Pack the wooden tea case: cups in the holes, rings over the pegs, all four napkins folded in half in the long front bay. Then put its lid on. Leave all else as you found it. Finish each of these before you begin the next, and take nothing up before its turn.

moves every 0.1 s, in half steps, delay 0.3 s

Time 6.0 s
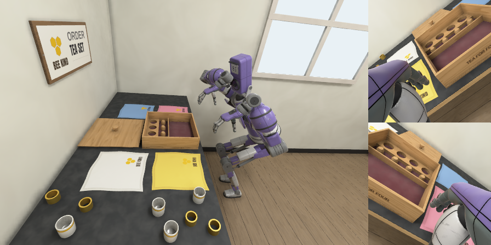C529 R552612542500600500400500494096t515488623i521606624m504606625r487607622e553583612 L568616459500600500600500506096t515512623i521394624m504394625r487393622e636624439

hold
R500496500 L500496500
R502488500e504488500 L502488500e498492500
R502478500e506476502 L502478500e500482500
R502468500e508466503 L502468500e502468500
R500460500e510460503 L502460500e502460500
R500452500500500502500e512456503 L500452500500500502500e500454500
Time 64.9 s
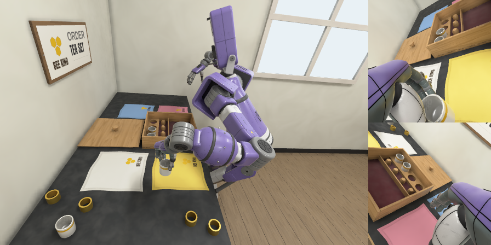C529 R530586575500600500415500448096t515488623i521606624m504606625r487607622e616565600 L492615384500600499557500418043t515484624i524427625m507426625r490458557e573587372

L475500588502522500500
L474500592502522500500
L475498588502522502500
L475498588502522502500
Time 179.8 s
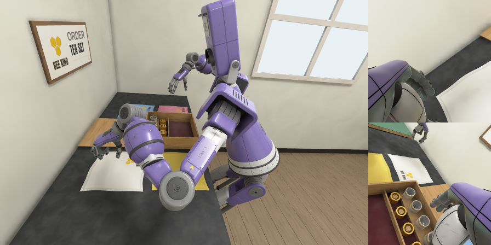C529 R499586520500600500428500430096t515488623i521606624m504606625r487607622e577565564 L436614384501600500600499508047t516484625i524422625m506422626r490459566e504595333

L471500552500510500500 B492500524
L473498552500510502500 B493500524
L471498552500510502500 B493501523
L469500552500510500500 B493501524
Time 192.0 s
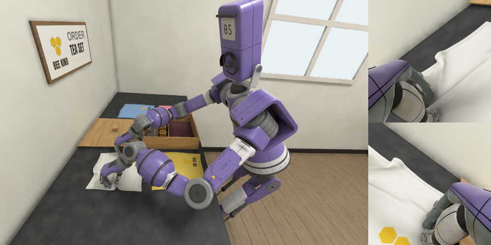C529 R432653432500600500400500491002t515540624i521556626m504557625r488552622e503610494 L435653385499600500600501508017t515464625i521426626m504439626r488446622e524615349

Rm500495500 Lt500492499m500505500
Rt501506499i500496499m500499500 Lt500492499m500505500r500501500
Rt502518494i499488496m500494498 Lt500492498m500506499
Rt503529488i498482492m500491495 Lt501486495i500507499m501503498r500491500
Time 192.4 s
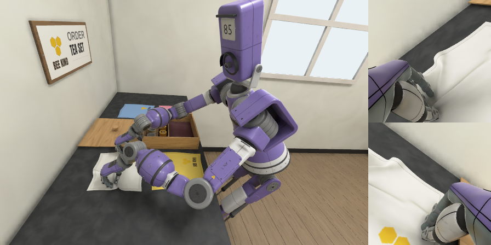C529 R432653432500600500400500491000t515542625i521552626m504551625r488547622e503610494 L435653386499600500600501508010t515462626i521425626m504446625r488452621e524615349

Rt504534484i497479490m501489494 Lt502472489i499516497m501508496r500493500
Ri497479490 Lt504464484i499520495m501511495
Lm501512495
Lt501474486
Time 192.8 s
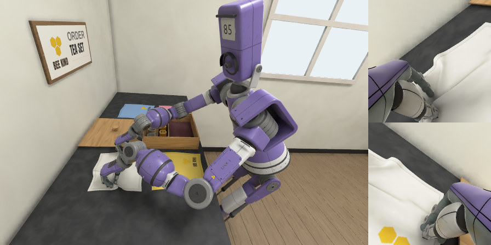C529 R431653432500600500400500491000t513545625i521551626m503549625r488547622e503610494 L435653385499600500600501508004t516458625i521428625m504448626r488449621e524615349

Lt500476487i500515496m501507496r500501500
hold
hold
hold
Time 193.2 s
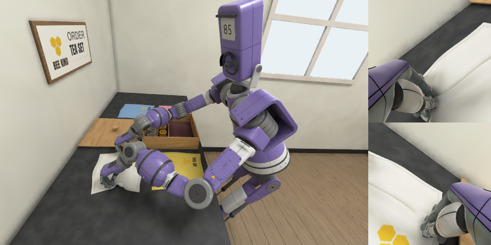C529 R431653432500600500400500491000t515546625i522551626m506549625r488547622e503610494 L435653385499600500600501509000t519446622i521433625m504455624r488446621e524615349

Lm501501500
hold
hold
Lm500503499
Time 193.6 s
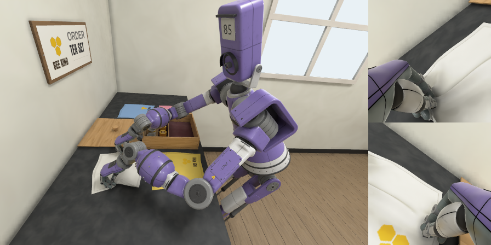C529 R431653432500600500400500491000t515546625i522551626m506549625r488547622e503610494 L435653385499600500600501509000t518446622i521432625m504459621r488447621e524615349

hold
hold
hold
hold
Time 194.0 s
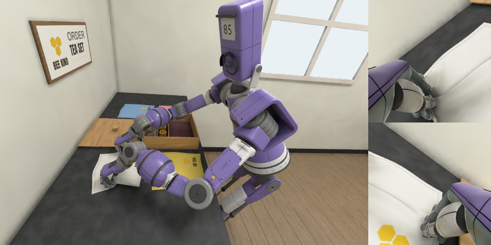C529 R431653432500600500400500491000t515546625i522551626m506549625r488547622e503610494 L435653385499600500600501509000t519445622i521432625m505459622r488447621e525615349

hold
hold
hold
hold
